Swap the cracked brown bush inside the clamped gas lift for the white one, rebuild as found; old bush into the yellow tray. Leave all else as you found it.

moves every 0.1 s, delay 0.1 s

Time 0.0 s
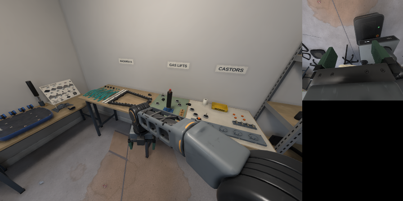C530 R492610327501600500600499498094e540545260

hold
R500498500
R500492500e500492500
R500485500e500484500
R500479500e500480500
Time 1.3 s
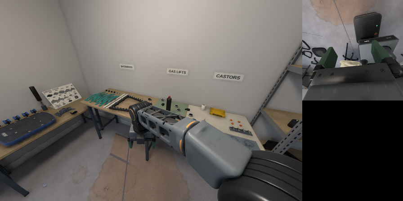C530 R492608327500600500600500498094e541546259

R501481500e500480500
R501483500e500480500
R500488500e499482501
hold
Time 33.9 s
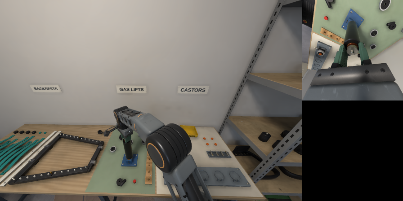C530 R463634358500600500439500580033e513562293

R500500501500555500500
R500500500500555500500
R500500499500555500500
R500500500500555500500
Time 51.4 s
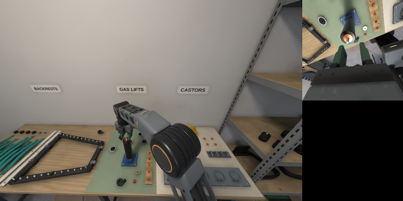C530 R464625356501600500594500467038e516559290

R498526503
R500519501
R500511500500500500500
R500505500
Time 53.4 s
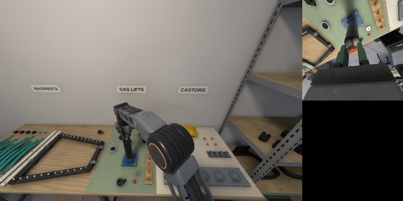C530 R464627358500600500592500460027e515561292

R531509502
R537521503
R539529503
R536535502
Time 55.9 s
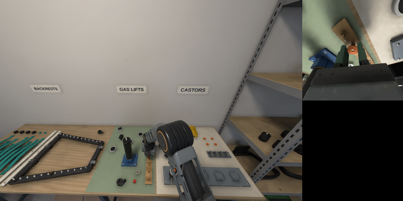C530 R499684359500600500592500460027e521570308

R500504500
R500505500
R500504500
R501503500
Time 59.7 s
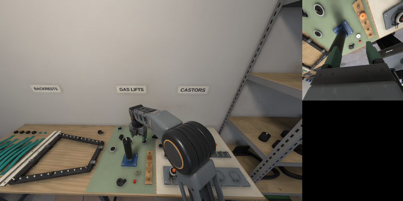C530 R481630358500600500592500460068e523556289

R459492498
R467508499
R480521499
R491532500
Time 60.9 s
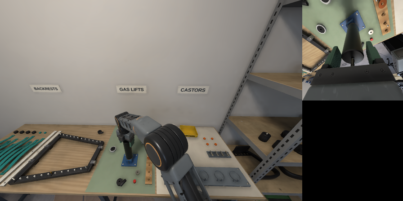C530 R463644358500600500592500460068e512564295

R500500500500500500460
R500500500500500500460
R500500500500500500460
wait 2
R500500500500500500460
R500500500500500500460
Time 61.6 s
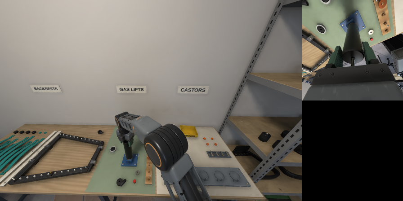C530 R463644358500600500592500460050e512564295

R500500500500500500490
R500496500500500500490
R500488500500500500490
R500477500
R500467500
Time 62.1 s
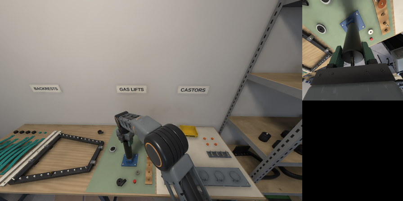C530 R463642357500600500592500460050e512564294

R500463500
R501462500
R501458499
R500452499
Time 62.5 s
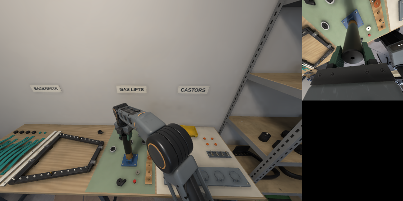C530 R463627357500600500592500460050e514561292

R500447500
R500446500
R501448500
R501452500
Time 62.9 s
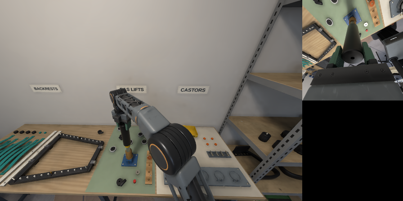C530 R463605357500600500592500460050e515560291

R503462502
R510480507
R518497513
R527511520
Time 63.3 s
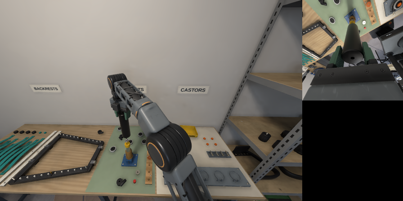C530 R465589359500600500592500460050e514563294

R532521524
R534528525
R534531524
R532534523
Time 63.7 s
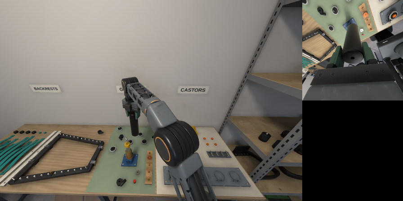C530 R478598369500600500592500460050e520561296

R529537522
R527540520
R525541518
R523543516
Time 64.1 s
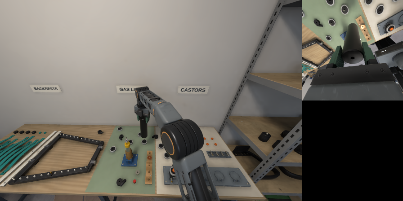C530 R491615378500600500592500460050e524563300

R520545515
R517547512
R513547509
R508546506
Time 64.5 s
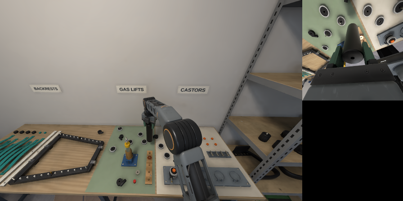C530 R500636385500600500592500460050e526567306

R504542503
R502531501
R501518500
R500508500
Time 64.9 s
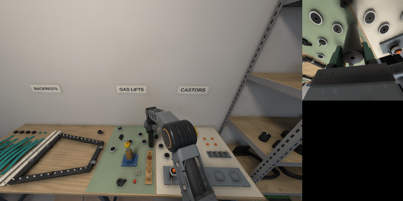C530 R502654387500600500592500460050e526573312

R500503500
R500500499
hold
hold
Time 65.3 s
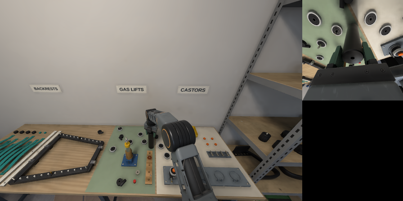C530 R502657387500600500592500460050e526574312

R500499500500500500500
R500501500500500500518
hold
hold
hold
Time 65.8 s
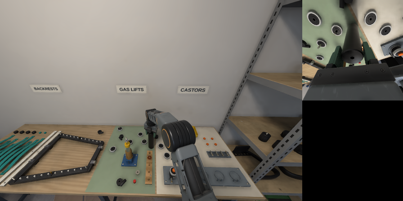C530 R502657387500600500592500460057e526574313

hold
hold
R500496500
R500488500
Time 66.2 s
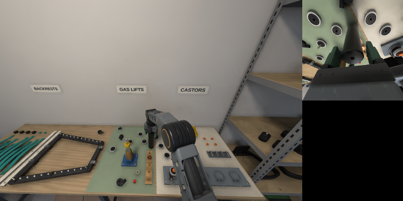C530 R502657387500600500592500460068e526574312

R500477499500500500465
R498466497
R491459493
R481460486
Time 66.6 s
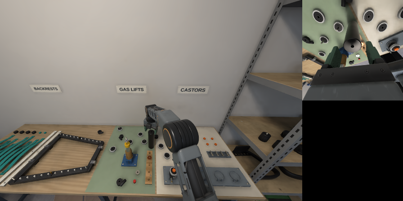C530 R502645386500600500592500460068e526570310

R473464480
R469467477
R466471475
R463476473
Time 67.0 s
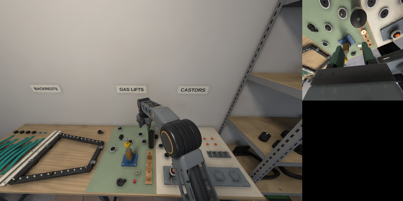C530 R489630377500600501592500460044e524564302

R461482471
R461489471
R462496472
R465503475
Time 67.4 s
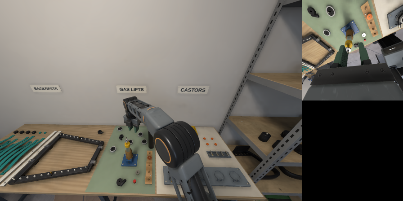C530 R472623365500600501592500460033e519561295

R473512481
R486525490
R495531496
R499527499
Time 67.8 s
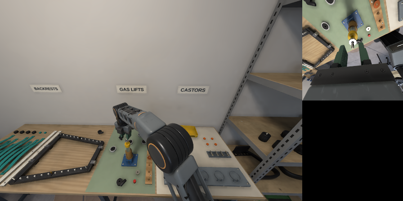C530 R463630358501600500592500460033e514561292

R500518500
R501509501
R500504501
R500502500
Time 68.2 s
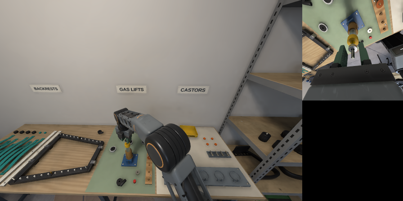C530 R463637358500600500592500460033e513563294

hold
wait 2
R501500500500500500467
hold
hold
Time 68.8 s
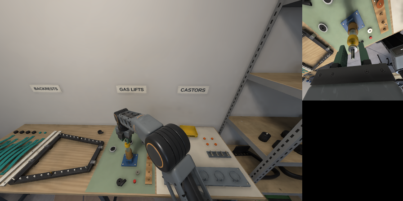C530 R463638358500600500592500460033e513563294

hold
hold
hold
R500499500
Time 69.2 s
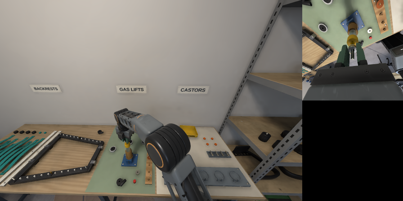C530 R463638358500600500592500460021e513563294

R500494500
R500488500
R500483499
R501479499
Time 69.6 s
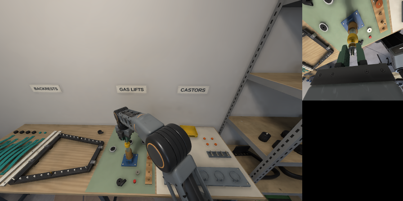C530 R463634358500600500592500460021e513562293

R503477499
R507481498
R516496496
R525513494
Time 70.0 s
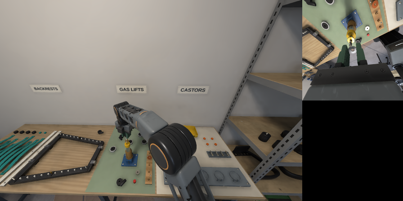C530 R465626357500600501592500460021e515560291

R531527492
R534535491
R534540491
R531543492
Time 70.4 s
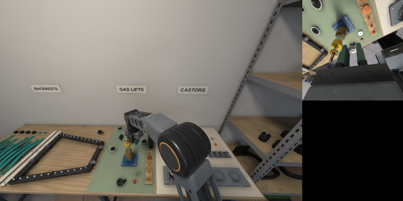C530 R479639353500600500592500460021e521556288

R528546493
R525547494
R523547494
R522547495
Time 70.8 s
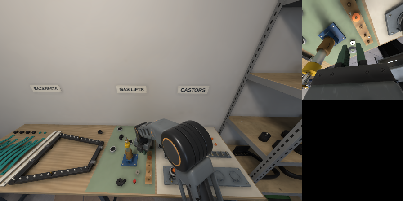C530 R491659350500600500592500460021e523557291

R520547495
R516544496
R509534497
R504524499
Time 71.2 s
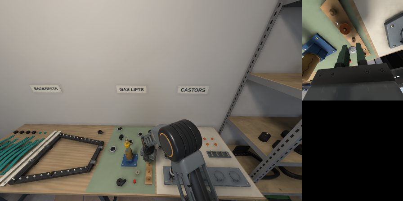C530 R499679348500600500592500460021e522562299

R501513500
R500506500
hold
hold
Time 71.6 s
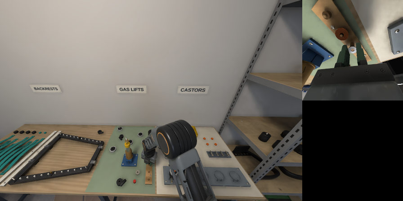C530 R499684348500600500592500460021e521566303

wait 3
R500501500
R499502501
R499503501
R499503500
R500502500
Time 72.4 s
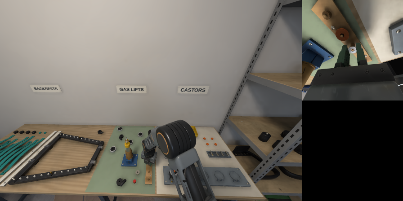C530 R499685348500600500592500460021e520566303

R500502500
R500502500
R500502500
R500503500
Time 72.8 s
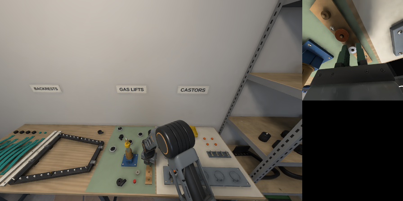C530 R499686348500600500592500460021e520567304

R500504500
R500504500
hold
R500500500
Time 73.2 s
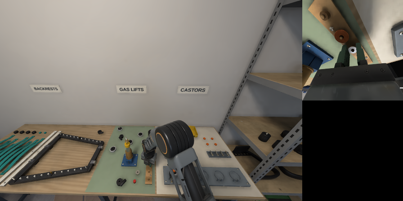C530 R499687348500600500592500460021e520568304

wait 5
R500500500500500500512
hold
hold
hold
hold
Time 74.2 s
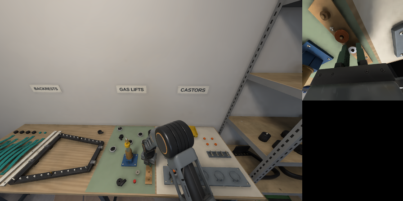C530 R499687348500600500592500460023e520568304

hold
hold
R501493500
R500483500
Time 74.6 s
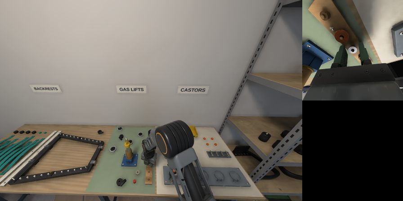C530 R499687348500600500592500460033e520568304

R499469500
R498458500
R494452501
R490450502
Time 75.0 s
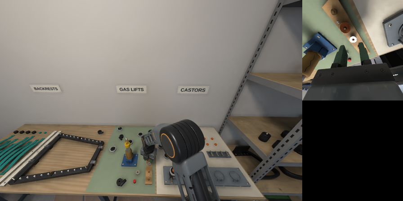C530 R498672348500600500592500460033e523561297

R486451504
R482452505
R478454506
R475455507
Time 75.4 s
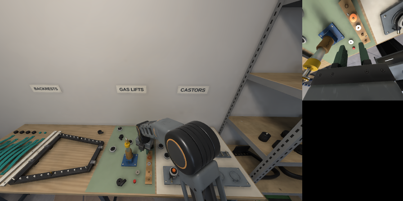C530 R491650350500600501592500460033e526555288

R471458507
R467461508
R463467510
R461473511
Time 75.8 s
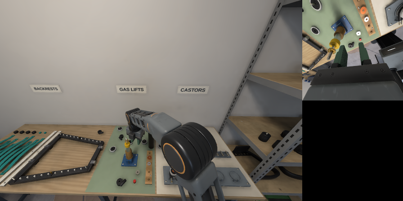C530 R477632354500600500592500460033e523554286

R465484510
R472495508
R483512505
R493526502
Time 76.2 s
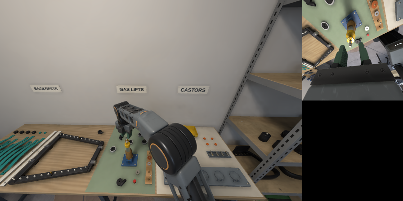C530 R464627357501600500592500460033e515560291

R498528500
R499523500
R500514500
R501507500
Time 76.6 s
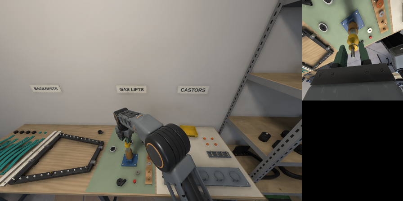C530 R462638358500600500592500460033e513563294

R501503500
hold
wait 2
R500499500
R500499500500500500467
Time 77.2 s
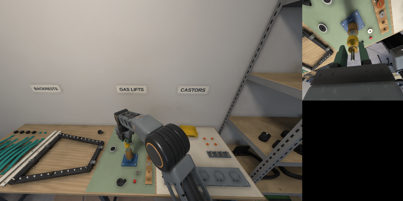C530 R463639358500600500592500460033e513563294

hold
hold
hold
hold
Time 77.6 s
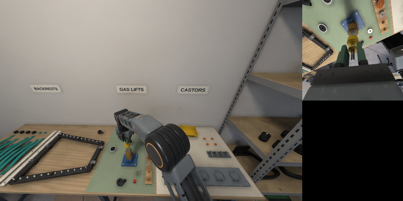C530 R463639358500600500592500460022e513563294

hold
R500499500
R500495500
R500489500
R500485500
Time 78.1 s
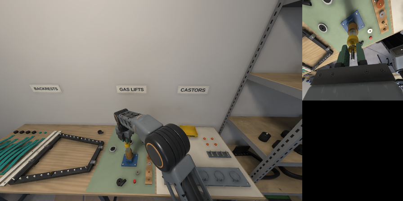C530 R463638358500600500592500460021e513563294

R501482500
R502477499
R504476498
R510487494
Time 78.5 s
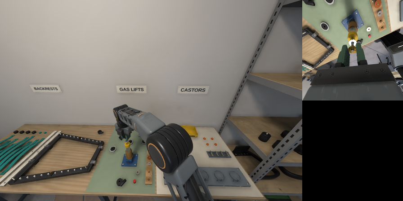C530 R463630357500600500592500460021e514561292

R517503490
R525517486
R530526484
R531532483
